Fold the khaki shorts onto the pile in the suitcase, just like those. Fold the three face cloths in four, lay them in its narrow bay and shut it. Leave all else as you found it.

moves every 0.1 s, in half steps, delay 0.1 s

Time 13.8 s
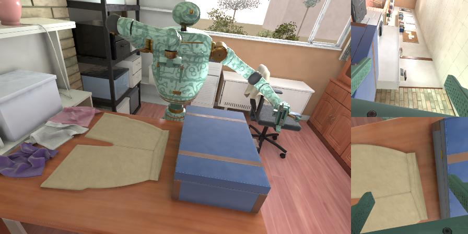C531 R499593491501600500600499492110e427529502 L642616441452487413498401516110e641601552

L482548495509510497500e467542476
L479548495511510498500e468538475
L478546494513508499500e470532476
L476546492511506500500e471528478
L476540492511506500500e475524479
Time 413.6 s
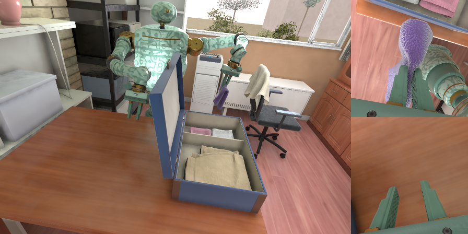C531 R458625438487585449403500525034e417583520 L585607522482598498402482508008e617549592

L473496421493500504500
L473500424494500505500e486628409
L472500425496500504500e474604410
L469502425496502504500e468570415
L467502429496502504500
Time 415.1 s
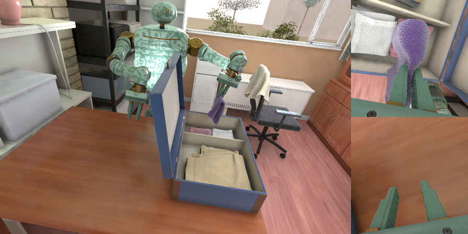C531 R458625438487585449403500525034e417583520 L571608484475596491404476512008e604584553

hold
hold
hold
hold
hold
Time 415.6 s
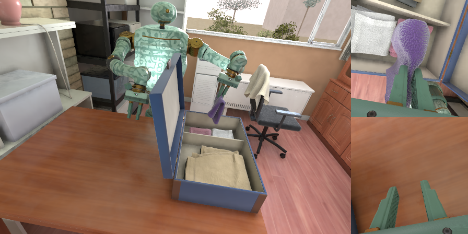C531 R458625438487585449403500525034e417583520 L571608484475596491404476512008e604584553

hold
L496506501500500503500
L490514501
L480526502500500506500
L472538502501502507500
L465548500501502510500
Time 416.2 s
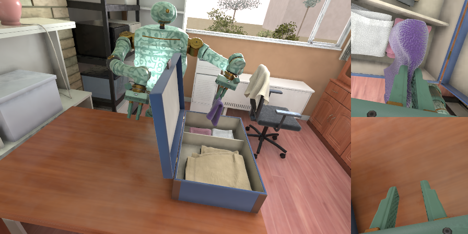C531 R458625438487585449403500525034e417583520 L567613484472596491404473512008e603588554

L462552500501500510500
L467552500500500508500
L476550501500502508500
L487546501500500508500e486536508
L497542500501500507500e487532509
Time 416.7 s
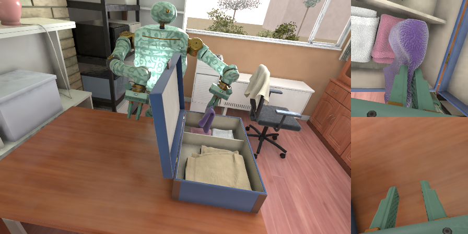C531 R458625438487585449403500525034e417583520 L560627483465593492407466512008e600597555

L511536498500500506500
L521530497
L531524495500500503500
L537520496
L540518496500500503500
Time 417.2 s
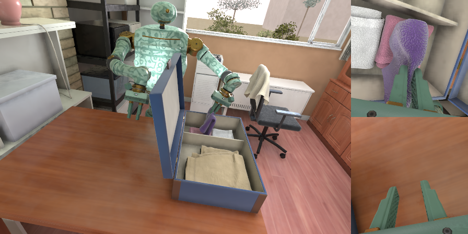C531 R458625438487585449403500525034e417583520 L566635483462592493408463512008e598601557

L540516496
L541516494500500500500
L543516496500500497500
L540518496
L540520496499500496500
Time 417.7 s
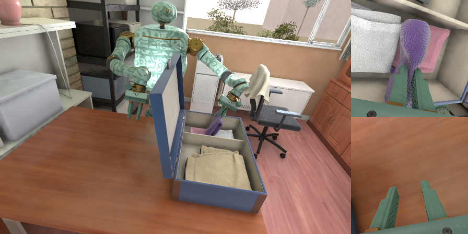C531 R458625438487585449403500525034e417583520 L577640481462592493408463512008e599601558

L538522494499500496500
L537524496499500493500
L534526496499500490500
L533526497498500489500
L533528497498500489500
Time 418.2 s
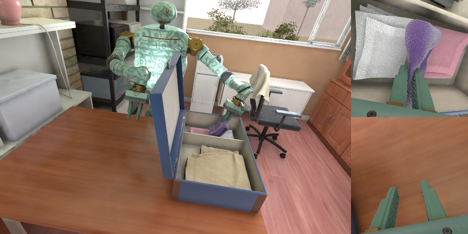C531 R458625438487585449403500525034e417583520 L586647480469595492406470513008e598602557

L530530497498500486500
L527528497496500484500
L526528498496500484500
L523528498498500483500
L520528498498500483500
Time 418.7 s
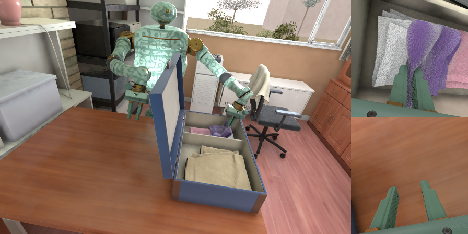C531 R458625438487585449403500525034e417583520 L594655480481598491403482513008e596604557

L517526498496500484500
L516522499496500487500
L511514498499500490500
L507510499499500493500
L503504500
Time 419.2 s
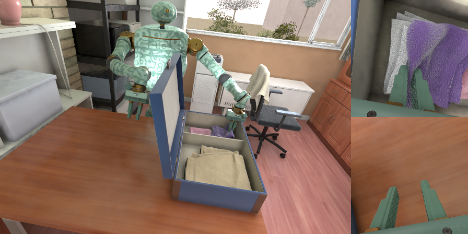C531 R458625438487585449403500525034e417583520 L597661479490599489401491513008e595606557

L501500501500500497500
L501498501500500497500
hold
hold
L501498501499500499506
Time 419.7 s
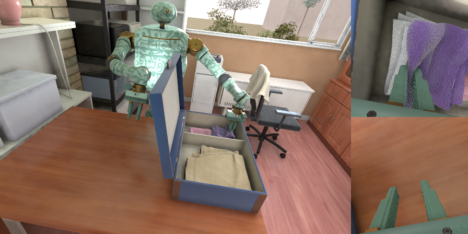C531 R458626438487585449403500525034e417583520 L597661479491599489401492513008e595606558

L501498501500500500510
L504498502500500500506
L506496500500500500511
R498500504 L507494499
R494500508 L506490500500500500510
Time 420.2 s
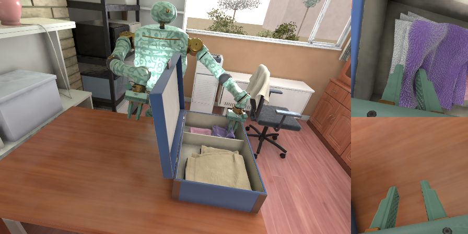C531 R458626438487585449403500525034e416583520 L598661479491599489401492513029e596606558

R491500514501498499500 L506486500
R488498517503498500503 L503482500
R487498521503498500500 L503478500
R483500526503498500504 L501474501e501496499
R479502533504498499500 L500468500
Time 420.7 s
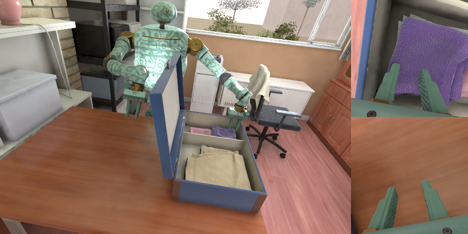C531 R455625443488586450403500524041e410585521 L600656479491599489401492513030e597604557

R476502539504496499506 L497466500
R472502543506496500500 L499460499
R470502547506496500506 L496456498500500500503
R467502553507496499500 L493452496
R461502558507494499509 L490450495
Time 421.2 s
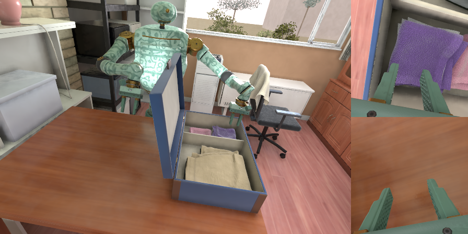C531 R448626454490588453402500520053e397588525 L599645478491599489401493513033e598600556

R458502564508494500500 L486448491499500499500
R455504569510494499509 L482446489
R452502575510494499500 L476444486497498500500
R449504580510492499510 L474444483496498498503
R447504584511492498500 L471444483494500497500
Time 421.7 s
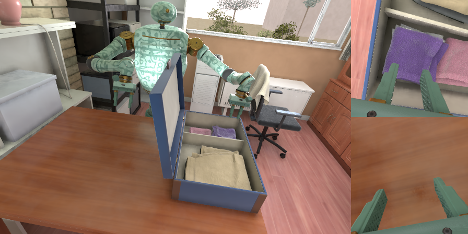C531 R435627472494591459401499514081e379589534 L594631474493599487401494513037e599595553

R446504583513492499510 L470444482496500498500
R445504584513492499500 L470444482496500498500
R445502584513494499509 L470444482496500498500
R446504586510494499500 L470444482494500497500
R447504584510492499508 L472444482494498497503
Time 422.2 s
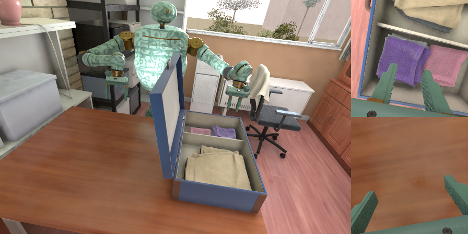C531 R422627492497594467400500508100e364587545 L587617470495598483401497513036e598590548

R452502577511492498500 L474450483
R456502568510494499500 L476454486497500497500
R467502550507496499500 L482466489
R480500532506498500500 L489480494497500500500
R492500515 L497492497
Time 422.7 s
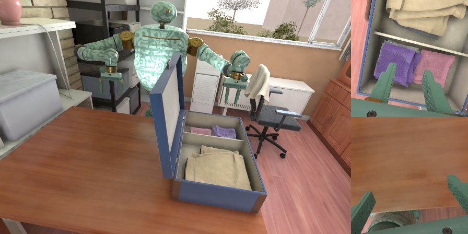C531 R411628508500596473400500502108e351582562 L581606466498598480401500513039e595584542

R498500504
L500498500
hold
hold
hold
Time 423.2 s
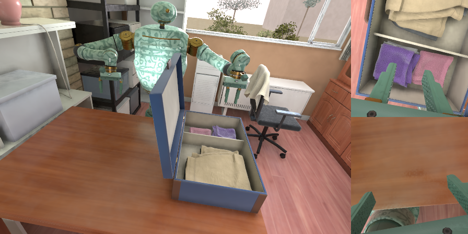C531 R410628509499597474400500502108e350581563 L581605465497598479401500512039e595584541

B501503498
B505510493
B511522485
B516533477
B521542470
B524548465
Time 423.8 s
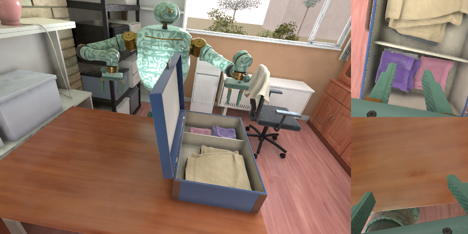C531 R415628507498597474400500507108e360581565 L584605455496598479402500517039e603584528

B527553461
B527553461
B527552462
B525549465
B521541471
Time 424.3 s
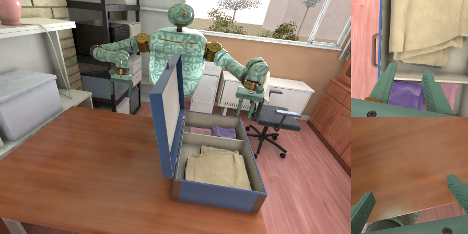C531 R429628502494597475402500521108e381581566 L588605427493598480405500531039e617584496

B516533477
B510522484
B505511492
hold
hold
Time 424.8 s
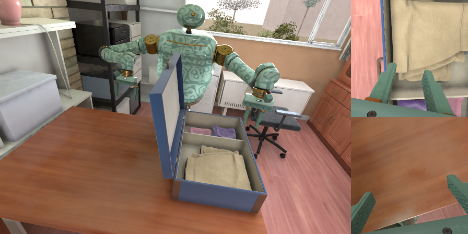C531 R435628498493597475404500527108e390581566 L589606413492598481407500537039e622584484

hold
hold
L494494505
L483484511497500500500
L465468519494498500500
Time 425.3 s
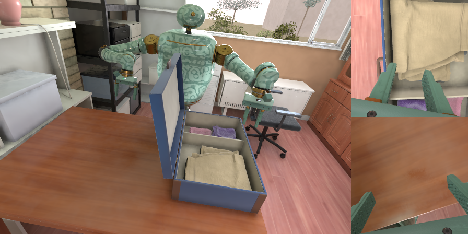C531 R434628499493597475404500527108e389581566 L588604414492598480407500537039e622583484

L451456527492496500503
L441446533490496501500
L435442536490498501500
L434440537489498500500
L432440539489496500500
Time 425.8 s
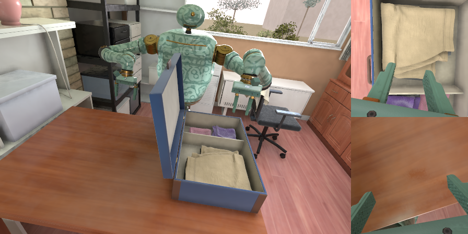C531 R434628499493597475404500527108e389581566 L574592421493596471406504534042e621576481

L432438539490496501500
L434440534490496501500
L434440534490496501503
L434440537489498500500e469432485
L434438537489498500500
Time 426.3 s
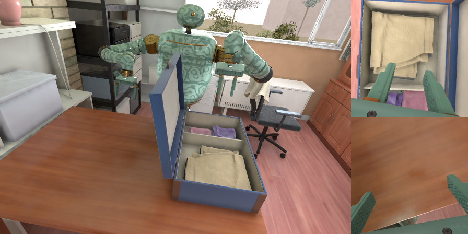C531 R434628499493597475404500527108e389581566 L556575430495592461405508529045e615562477

L434436537490496501500
L434438534490496501500
Re500502500 L434438534489498500503e455424498
L435440536489498500500e450424502
L434438537489496500500e447424508
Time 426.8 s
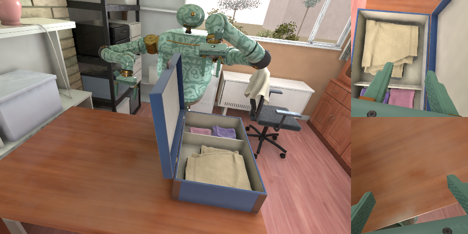C531 R434628499493597475404500527108e389581566 L539561439497588452404511526048e605546475

L434442534487496501500e443434509
L434446532487496501500e439444511
L435454527487498501500
L434464523487498501500
L434474520486496499500
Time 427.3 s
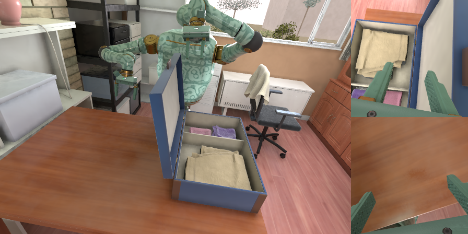C531 R434628499493597475404500527108e389581566 L520545448500581441403515521048e586527478

L436482516486496499500
L436486513483496499500
L437490512483496499500
L442492511486498499500
L449494509489498500500
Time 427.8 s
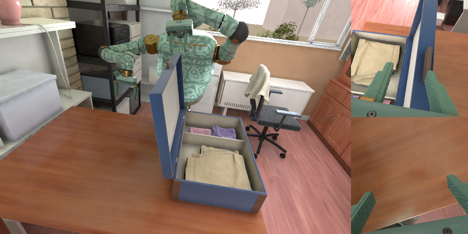C531 R434628499493597475404500527108e389581566 L503541451503572430403518515048e570522481

L463496507490498501500
L477496505492500500500
L491498503
hold
hold
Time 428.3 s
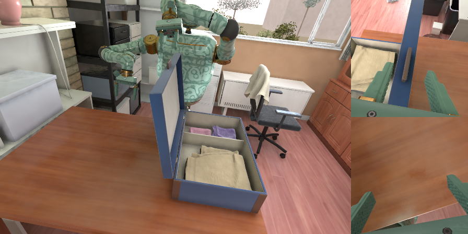C531 R434628499493597475404500527108e389581566 L495541452504567426403520512048e564521483

L500502497
L500506494500500500497
L502516487
L504522480500500500496e501528483
L504526475
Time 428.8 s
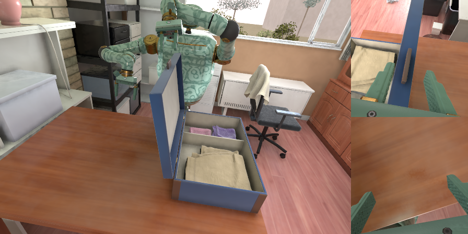C531 R434628499493597475404500527108e389581566 L495543450504567426403520513041e564525481

L504528475500500500496
L502526476
L502522479500500500496
L502520482
L501518483500500500497
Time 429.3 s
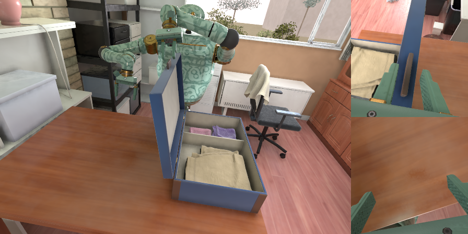C531 R434628499493597475404500527108e389581566 L496549444504567426403520513033e565531478

L501514486
L502512487
L502506493
L502504496
hold
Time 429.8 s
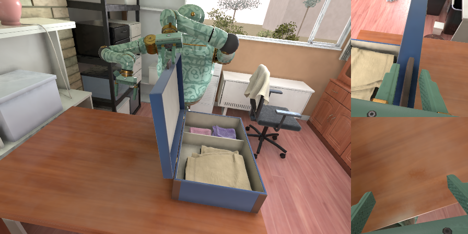C531 R434628499493597475404500527108e389581566 L496553440504567426403520513030e565535476

L500500500
hold
hold
L501500501499500501497
hold
L501498501500500500497
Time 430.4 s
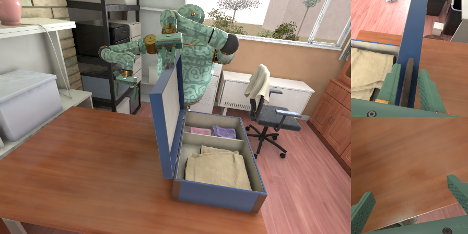C531 R434628499493597475404500527108e389581566 L496553440504567426403519512027e565536476

L500498500
L500498500500500500497
hold
L501500501500500500497
hold
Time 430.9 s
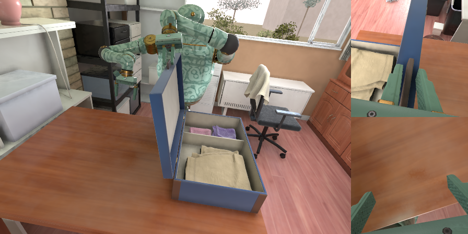C531 R434628499493597475404500527108e389581566 L496553440504567426403520513018e565536476

L501498501500500500497
hold
L500498500500500500497
hold
L501500501500500500497
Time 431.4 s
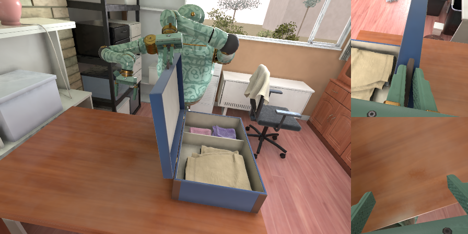C531 R434628499493597475404500527108e389581566 L496553440504567426403520513012e565535476

L501500501
L500500500500500500497
hold
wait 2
L504498502501500501500
L511496500501500504500
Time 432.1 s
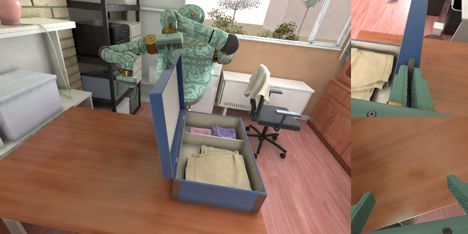C531 R434628499493597475404500527108e389581566 L497553440504567426403520513008e565535475

L523494498501500507500
L534492496501500510500
L547490495502500514500
L557490494502498517500e564518487
L564492492504498519500
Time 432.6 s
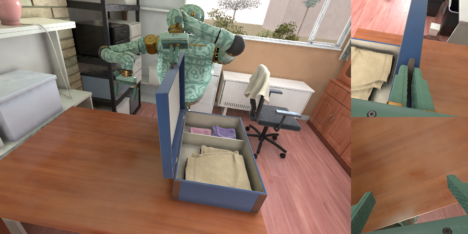C531 R434628499493597475404500527108e389581566 L504552439498568427401511513008e577538473

L564492492504500519500
L564496492504500519500
L564498492504498519500
L564500492504498519500
L567502493505500517500
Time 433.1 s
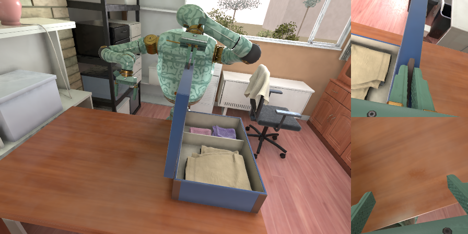C531 R434628499493597475404500527108e389581566 L521551437485568428401492513008e598546473

L567504493505500517500
L564506492504498519500
L564508492504498519500
L564510492504500519500e567544525
L564512492504500519500e565546529
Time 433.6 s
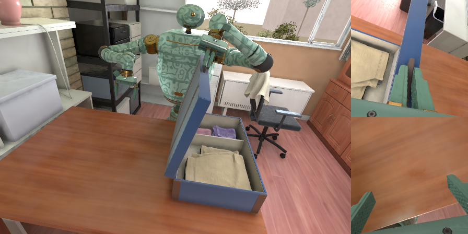C531 R434628499493597475404500527108e389581566 L538553435473566430404475513008e617557478

L564514492504500519500
L562516494504498519500
L561518492504500519500
L562520494504500519500
L562522494504498519500
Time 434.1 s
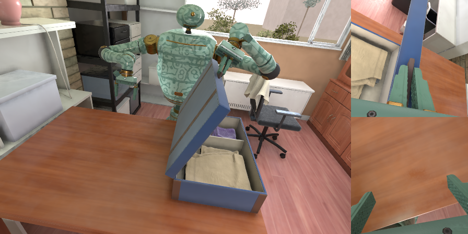C531 R434628499493597475404500527108e389581566 L554558433462563432410458512008e634567490

L560526494504498519500
L560528494504500519500
L557528494502500517500
L551528496504500516500
L543522496501498513500
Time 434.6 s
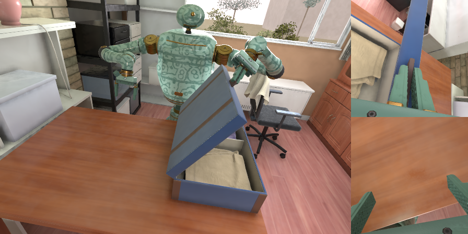C531 R434628499493597475404500527108e389581566 L569566431451557434419442511008e649567509

L535520497502498511500
L524512499501500507500
L517506501501500504500
L508502500
hold
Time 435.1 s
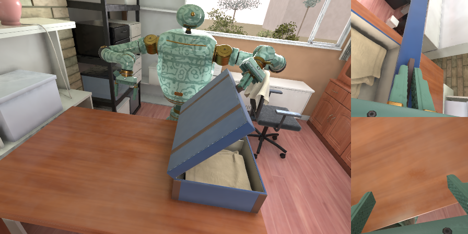C531 R434628499493597475404500527108e389581566 L576570430447553434424436510008e653563517

L504498502
hold
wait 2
Re500500500 L501496501e497512494
Le493518490
L500496503e493524490
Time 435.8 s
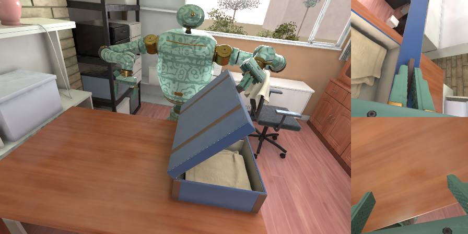C531 R434628499493597475404500527108e389581566 L576571430447553434424436510008e653564517

Le491540484
Le485552481
Le480562478
Le474568475
hold
